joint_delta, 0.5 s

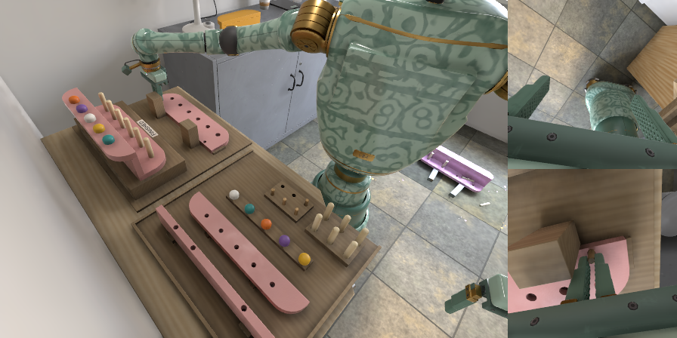R joints 148 121 -121 59 96 -111 2, 122 -773 53, 0 -1 -100, -37 -93 1, 8. L joints 76 49 -75 95 113 -111 80, 497 280 111, 0 0 -100, 0 -100 0, 110. Torso joints 368. Base. Camera 797 -83 638, -63 -25 -74, -42 91 5

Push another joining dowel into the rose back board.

R495499501501508493504512 L501501500501501500500500 B500500500
